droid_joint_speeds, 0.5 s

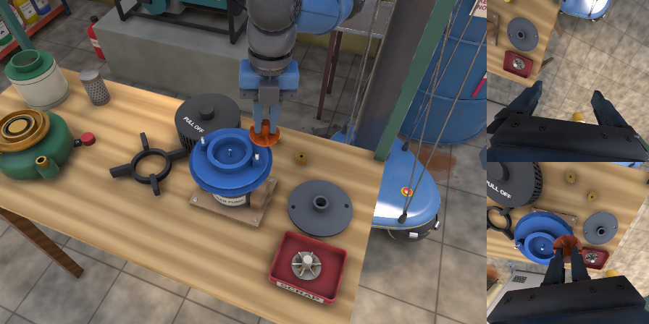R joints 24 19 102 1 -114 -31, 514 -402 223, 12 -3 -99, -14 99 -5, 17. L joints -24 52 63 0 -115 24, 637 -38 327, 0 0 -100, 0 100 0, 94. Torso joints 834. Base. Camera 973 -350 716, -59 -13 -80, -15 99 -4

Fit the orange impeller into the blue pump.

[0.18, 0.12, -0.35, -0.03, 0.32, 0.99, 0.99, 0.00, -0.01, 0.02, 0.00, -0.01, 0.00, 0.00, 0.000, 0.000, 0.000, 0.000]
